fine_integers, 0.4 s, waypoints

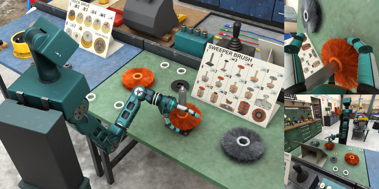R 444 -321 93, 11 -67 -73, 15 74 -66, 134, tips 0 -84 152, 50 29 157, -73 42 150. Base. Camera -597 -607 1217, 68 32 -66, 36 -93 -7
44438,-32134,9327,1554,27781,-10727,13405,0,-8439,15227,4966,2867,15697,-7296,4212,15006,0,0,0

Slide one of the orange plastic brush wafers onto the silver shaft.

44424,-32050,9326,1559,27778,-10664,14780,0,-8529,15215,6837,4008,15310,-9122,5327,13887,-17,0,-1
